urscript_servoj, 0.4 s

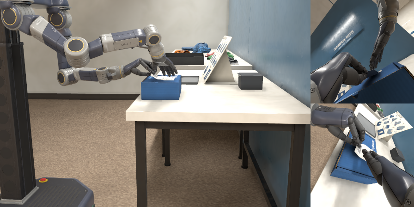R joints 11 65 -46 45 72 -77 -57, 629 -50 862, 0 0 -100, 25 97 0, 29, tips 56 104 74, 26 143 97, 4 153 102, -18 145 97, -40 123 85. L joints 4 6 -37 87 -101 -38 101, 584 56 889, 90 6 -44, -44 -3 -90, 0, tips 16 -41 124, 23 -50 126, 4 -54 125, -12 -45 120, -27 -49 109. Torso joints 528. Base. Camera 801 -1540 1090, -12 97 -21, 99 12 -1
servoj([0.1932, 1.1412, -0.8007, 0.7810, 1.2575, -1.3480, -0.9909]) # right
rq_move(178) # right
set_thumb([0.056, 0.104, 0.074]) # right
set_index([0.026, 0.143, 0.097]) # right
set_middle([0.004, 0.153, 0.102]) # right
set_ring([-0.018, 0.145, 0.097]) # right
set_little([-0.040, 0.123, 0.085]) # right
servoj([0.0626, 0.1113, -0.6474, 1.5189, -1.7694, -0.6609, 1.7610]) # left
rq_move(255) # left
set_thumb([0.016, -0.041, 0.124]) # left
set_index([0.023, -0.050, 0.126]) # left
set_middle([0.004, -0.054, 0.125]) # left
set_ring([-0.012, -0.045, 0.120]) # left
set_little([-0.027, -0.049, 0.109]) # left
set_torso([0.528])
set_base([0.000, 0.000, 0.0000])

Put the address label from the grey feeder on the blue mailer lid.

servoj([0.1815, 1.1063, -0.8047, 0.7635, 1.2401, -1.3088, -1.0161]) # right
rq_move(179) # right
set_ring([-0.018, 0.145, 0.098]) # right
set_little([-0.040, 0.123, 0.086]) # right
servoj([0.0633, 0.1120, -0.6470, 1.5179, -1.7696, -0.6597, 1.7624]) # left
set_thumb([0.017, -0.061, 0.116]) # left
set_index([0.019, -0.038, 0.121]) # left
set_middle([0.004, -0.048, 0.122]) # left
set_base([0.000, 0.000, -0.0003])
